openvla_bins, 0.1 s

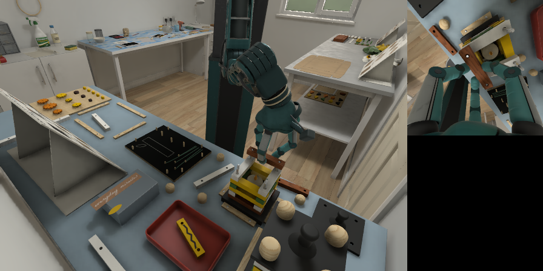R 169 50 558, -4 82 57, -99 -11 8, 25, tips 0 -19 151, 20 12 153, -17 10 151. Base. Camera 501, 3 -81 -58

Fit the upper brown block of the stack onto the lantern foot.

127 128 129 128 128 128 18 128 128 128 128 128 128 128 128 128 128 128 128
